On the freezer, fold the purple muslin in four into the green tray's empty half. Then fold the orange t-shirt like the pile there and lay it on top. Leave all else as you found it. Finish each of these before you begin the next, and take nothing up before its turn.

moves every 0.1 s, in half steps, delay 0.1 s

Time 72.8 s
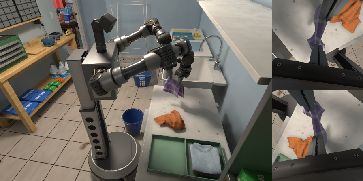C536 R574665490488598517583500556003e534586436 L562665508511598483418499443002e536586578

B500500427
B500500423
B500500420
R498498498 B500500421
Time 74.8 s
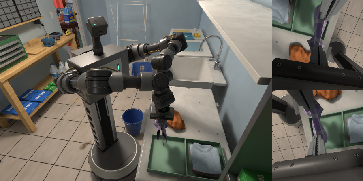C536 R529664396503598521599500485003e464586383 L532665417497598479401500515002e561586486

hold
hold
hold
hold
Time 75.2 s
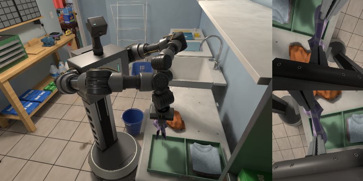C536 R529665396503598521599500485003e464586383 L532665417497598479401500515002e561586486

hold
hold
R510506490497500491500 L510506490497500491500
R520512479497502481500 L520512479497502481500
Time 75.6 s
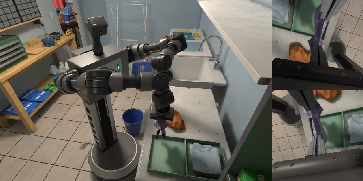C536 R529665396503598521599500485003e464586383 L532665417497598479401500515002e561586486

R525514472496502477500 L525514472496502477500
R524516470496502475500 L526514468496502475500
R526514470496502475500 L528514470496502475500
R527514472496502475500 L527514472496502475500
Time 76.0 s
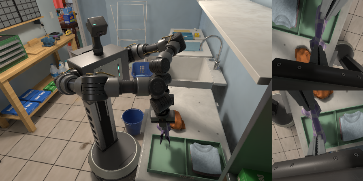C536 R533667391516597518598486484003e459589377 L537667412510597477402513516002e557586481

R527514474496502477500 L527514472494502477500
R527514472494502477500 L527514472494502475500
R526514470494502475500 L527514472496502475500
R525514472496502475500 L527512472496502475500
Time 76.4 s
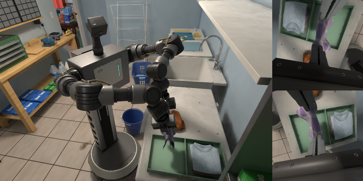C536 R538670386530594516595472483003e455594370 L542670407523594474405528517002e553587475

R525512472496502475500 L525512472496502477500
R525512472496502475500 L527512472494502477500e473506471
R527512472496502475500 L527512472494502475500
R525514472496502477500 L527512472494502475500
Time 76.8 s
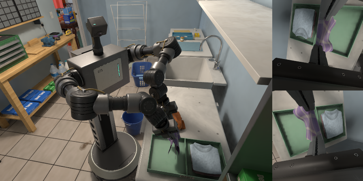C536 R543673380546588512588456483003e450600365 L547673401537588471411543517002e548588469

R525512472494502477500 L525512472496502475500
R523510474496502477500 L525510474496500477500
R515506482497502483500 L515506484497500485500
hold
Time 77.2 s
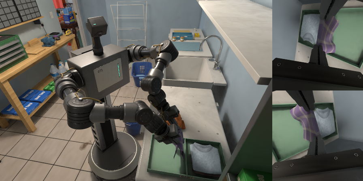C536 R549675374561579509579441484003e446606361 L553675395553579468421559516002e542591463

L500500500
hold
hold
hold
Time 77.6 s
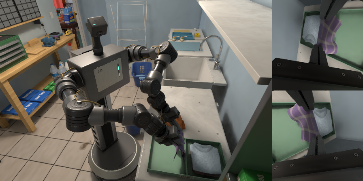C536 R550676373563577508577438484003e445608360 L554676394555577467423562516002e541592462

hold
hold
hold
hold
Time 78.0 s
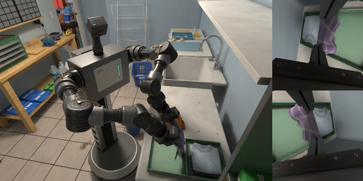C536 R550676373563577508577438484003e445608360 L554676394555577467423562516002e541592462

hold
hold
hold
hold
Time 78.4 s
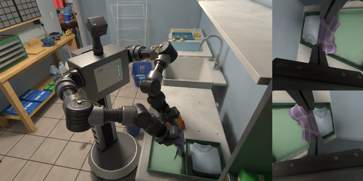C536 R550676373563577508577438484003e445608360 L554676394555577467423562516002e541592462

R531500495e529500517 L533500496
R563502489e557502536 L563502489
R579506488 L582504486
R577508489 L577506487500500500500
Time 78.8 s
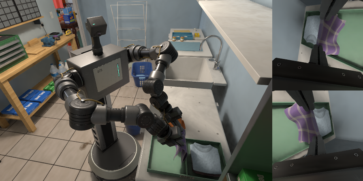C536 R553675373563577508577438484003e450608363 L557676394555577467423562516002e544593464

R561506488500500500500 L563504489
R549504488 L549504488
R534504492500500500500 L534506492
R525508496 L525510494e502506498
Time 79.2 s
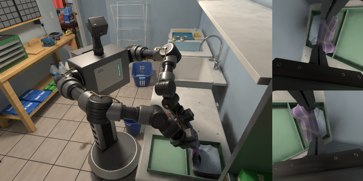C536 R568677370563577508577439484003e462611372 L573677391555577468423561516002e548596466

R515514497 L516516499
R506522499 L506520499
R500528498 L498526500
R498530498 L496530499
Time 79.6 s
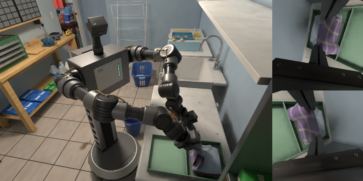C536 R572680369563577509578439484003e467614376 L576680390555577468423561516002e548598465

R498528500 L496528501
R495524503 L495524503
R489516504500500502500 L489514502502500502500
R481510505 L481512505
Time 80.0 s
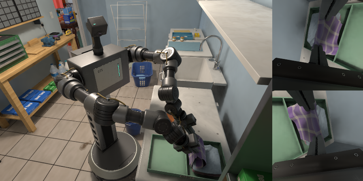C536 R571686369563577508578439484003e467618375 L576685390555577467423562516002e549602465

R473508503500500502500 L473508505
R466508506 L466508506500500502500
R464506506502500502500 L464508506
R464508508 L464510508502500502500
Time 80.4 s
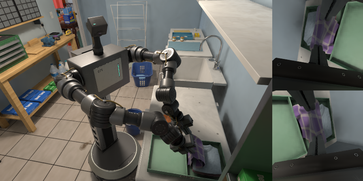C536 R567688370562578508578440484003e463617372 L572687391554578468422561516002e548602464

R466508508502500502500 L466510508502500502500
R466510506499500504500 L468510507
R470512507 L470512507499500504500
R473514505501500504500 L473512505e493500495
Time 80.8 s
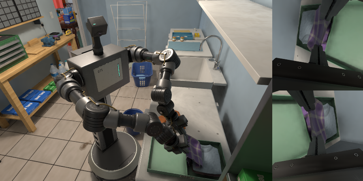C536 R560689371561579509579441484003e457617367 L565689392553579468421559516002e547603463

R475514506 L475514506501500504500
R473514503501500504500 L473514505
R473516505 L473516505502500502500
R473516505501498504500e484496489 L473516505500500502500
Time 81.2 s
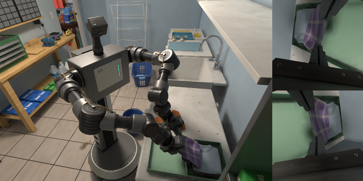C536 R554692372559581509581443483003e454617364 L559692393550581469419557517002e545604462

R475516506 L475516506501500504500
R475516506 L475516506501500504500
R475518506499500504500 L477516506
R475518506 L475518506500500502500
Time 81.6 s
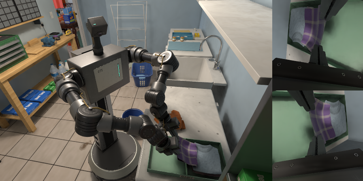C536 R550695373557582510582445484003e451618362 L554695394549582469418555517002e544605460

R475516506501500504500 L475518506501500504500
R475516506 L475516506
R475516506501500504500 L475516506501500504500
R473516505501500504500 L473516505501500504500
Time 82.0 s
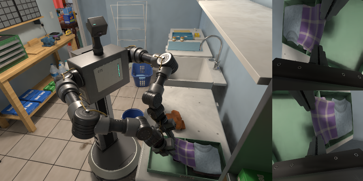C536 R544699375555583510583447483003e448619360 L549699396547583470417553517002e543608459

R473516505501500506500 L473516505501500504500
R473516505501500506500 L473516505501500504500
R473518505501500506500 L473518505501500506500
R473518505501500504500 L472518507501500506500
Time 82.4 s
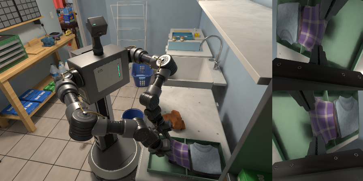C536 R539702376552585511585450483003e446619359 L543702397544585470416551518002e542610458

R475516506501500504500 L475516506501500506500e493502495
R475516506501500506500 L475516506501500504500e493506495
R475516506501500506500 L475516506501500504500e493506495
R475516506501500506500 L475516506501500506500e497514495
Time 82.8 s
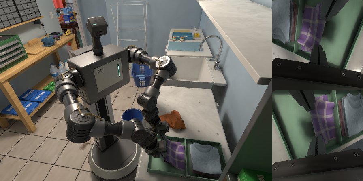C536 R534705377550586511586453483003e444621358 L539705397541586471414547518002e541611457

R477516504 L479516506e498512498
R477516504501500504500 L479516504501500504500e496510497
R479516504501500504500 L479514504501500504500
R479514504501500506500 L477514504501500506500
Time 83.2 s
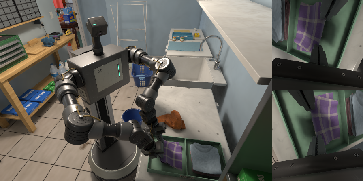C536 R529709378546588512588456482003e442622357 L534709399538588471412544518002e540614456

R479514504 L479514504
R481512505501500504500 L481514505501500504500
R487508502 L487510504
L494504501500500502500
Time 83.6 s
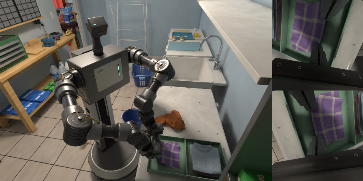C536 R525712378544589512589459482003e440623356 L530711399536589472411542518002e540616455

L500500500
hold
hold
R500500500500500500506 L500498500500500500510
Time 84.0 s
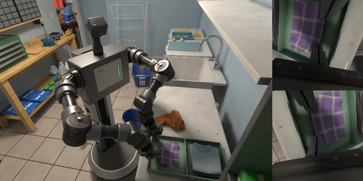C536 R524712379543589513590459482003e440623356 L529712400535589472411541518002e540616455

R500500500498500500512 L500498500500500500513
hold
R500498502500502500507 L498498502500500500514
hold
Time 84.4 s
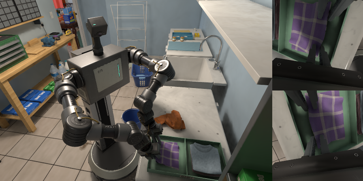C536 R524712378543589512590459482015e440623356 L529712399535589472411541518012e540616455

R496496501500500502500 L494498501500500502500
R491496503499500504500 L492496501501500504500
R489494504501500504500e500486500 L489494502
R489492504501500504500 L487492504501500504500
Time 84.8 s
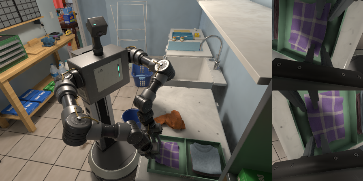C536 R523712379542590512590460482018e440622356 L528712400534590472410539519019e540616455

R487488502501500504504 L485490503501500506504
R486482502501500508500 L487482504501500508500
R487472502502500511507 L487472504502500511507
R491462505502500513500 L491462505504500511500
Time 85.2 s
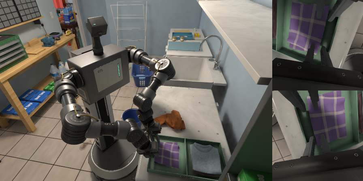C536 R521710379539591513591464481022e440619356 L525710400530591472409536519023e541614456

R493456503500500514504 L495456505506498511504
R500450500498500514500 L502450511508498514500
R507448497497502516503 L509448518508498514503
R514442492497502516500 L521442528508500514500e532454536
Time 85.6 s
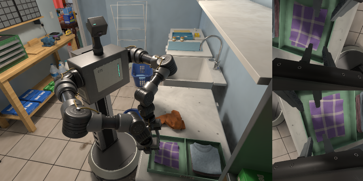C536 R520701379531594513594472481029e443612358 L524701401523594476406528519030e544609459

R518438491497502518504 L528438537510500514504
R524430490497502518500e545442544 L536430547510498514500
R528426489495502515504e552442552 L542426552510498514503e540442560
R535420486495500515500e556444563 L551420558510498512500e539436568
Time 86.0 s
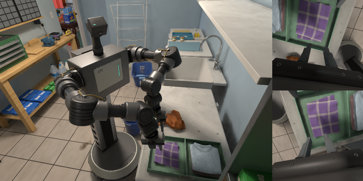C536 R523689378520597511596483480036e450602364 L529689408514597482404518520037e551600468

R537422486495500515500 L553422558510498512500e537442569
R526448490 L533448540
R513478496499500504500 L515478517503500505500
hold
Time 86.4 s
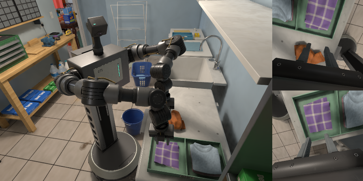C536 R530675375511599508598491480040e460592376 L538675419507599487402509519040e558589480

hold
hold
R500500502
hold
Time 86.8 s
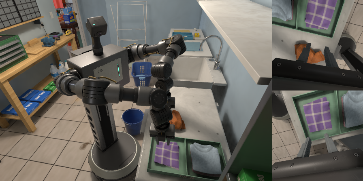C536 R529675374510599509598491480040e461592377 L538674418506599488402508520040e558589480

R499500504 L502500502
R500500502 L500500502
hold
hold
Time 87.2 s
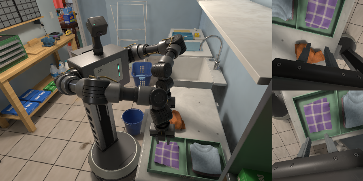C536 R530675375510599508598491480040e461592376 L539674419506599488402508520040e559589481

hold
B500500504
B501500514
B503500530
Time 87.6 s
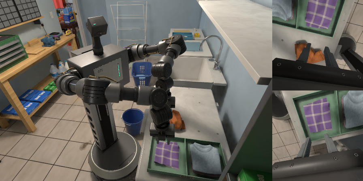C536 R530675376510599508598491480040e461592377 L539674420506599488402508520040e559589481

R503500505 L504500503 B505500545
B506500557
R505500505 B506500564
R502498502 L501500504 B506500570
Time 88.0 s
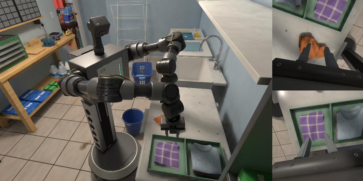C536 R543675385510599510599491490040e478592380 L547674429507599489401508510040e561589496

R500498502 B506500571
B506500567
B506500561
B505500551
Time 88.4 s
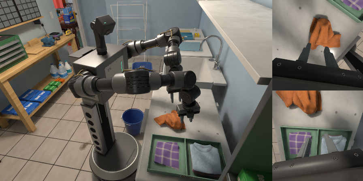C536 R569674413507599511599491513040e504592391 L563674457510599491401508487040e562589522

R498500498 B504500538
R497498495 L497498495 B502500523
R495498495
R495498493 L497498493
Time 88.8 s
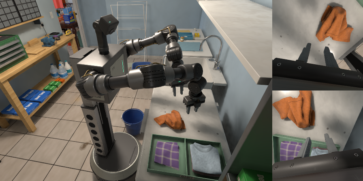C536 R580675429505599512596492525040e518592400 L569675473510599492404508475040e559589537

hold
hold
hold
hold
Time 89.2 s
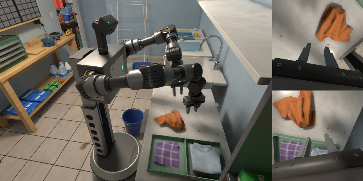C536 R580674428506599512596491525040e517592399 L568674472511599492404508475040e559589536

hold
hold
hold
hold
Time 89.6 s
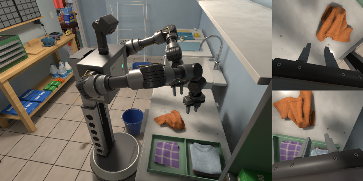C536 R580674429506599512596491525040e517592399 L569674472511599492404508475040e559589536

hold
R475498506498508502505 L500514512498508502505
R452498510495518503510 L498530522493518503510
R437496511495522503500 L497540528491522505500
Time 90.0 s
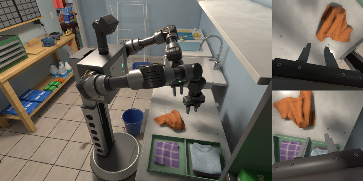C536 R578675429505599512597492524040e517592399 L569675473510599492403508476040e559589537

R437496513495522503515 L499540530491522503505
R437496513495522505500 L501540531491522503500
R435498511495522505516 L499538528493522503505
R435498511495522505500e485484483 L499538528493522505500
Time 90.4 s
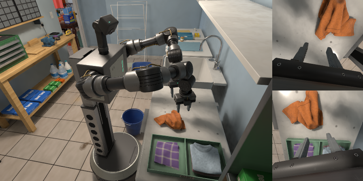C536 R566674431505600507599495509055e513590392 L569683478506599485401505491055e563596547

R437496513495522505505e483470493 L499538528491522505505
R435496513495522505500e485470495 L499540530491522505500
R435496513495522505505 L498538532491522503505
R437496513495522505500 L499538530493522503500
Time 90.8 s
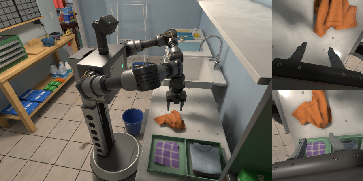C536 R553673434503600503600498493065e510586389 L568691484500598479400502506065e565603556

R441498510495522505500 L499536526493522503500
R462500508 L499524516495514503500
R483500503
hold
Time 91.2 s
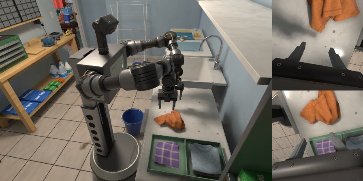C536 R542673436501600500598499480070e509585388 L568698489495597475402500520070e565608564

hold
hold
hold
hold
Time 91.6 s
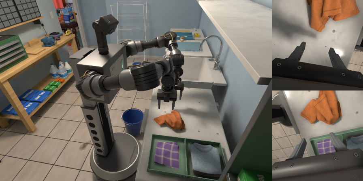C536 R542673436500600500598500480070e509585388 L568698489495597475402500520070e565608564

R500500498 L498500498
hold
hold
hold
hold
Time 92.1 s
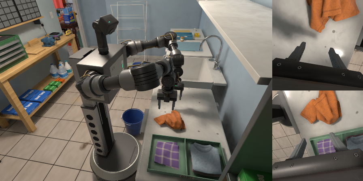C536 R542673436500600500598500480070e509585388 L568698489495597475402500520070e565608564

L498510477509510497489
L494520452517518493477e503490401
L492526440524522492500e498488374
L491528446524524492476
